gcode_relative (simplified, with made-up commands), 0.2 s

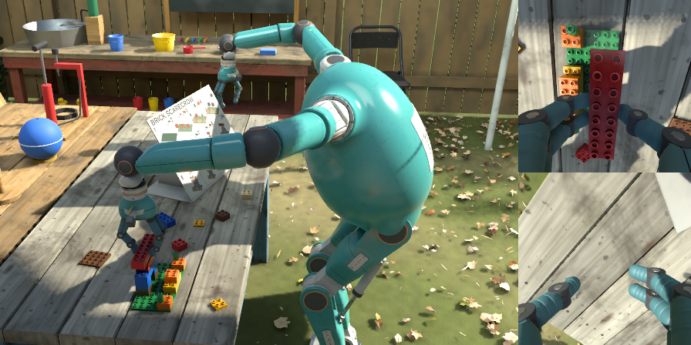R 525 -457 150, 1 0 -100, 61 79 1, 54, tips 0 -36 146, 12 35 147, -12 35 146. L 468 585 116, -5 -2 -100, 99 13 -5, 25, tips 0 21 145, 12 -21 146, -12 -22 146. Base. Camera -51 1692 887, 18 -88 -43, -98 -21 0

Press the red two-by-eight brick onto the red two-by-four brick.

T1 G91 G1 X0.0 Y0.0 Z0.0 A0.0 B0.0 C0.0 S53.5
T2 G91 G1 X0.7 Y-0.2 Z-5.3 A0.0 B0.0 C0.0 S10.6
T2 M100 (thumb) 0.0 1.0 1.2
T2 M100 (middle) 0.0 1.2 -0.8
